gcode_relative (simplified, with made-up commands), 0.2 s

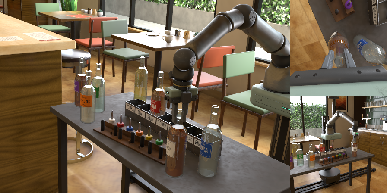R 710 27 229, -1 0 -100, -97 23 1, 27. Base. Camera 1640 950 749, -60 -73 -32, -78 62 6

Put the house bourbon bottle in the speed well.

G91 G1 X-1.2 Y-1.5 Z26.2 A0.0 B-0.2 C0.3 S0.4
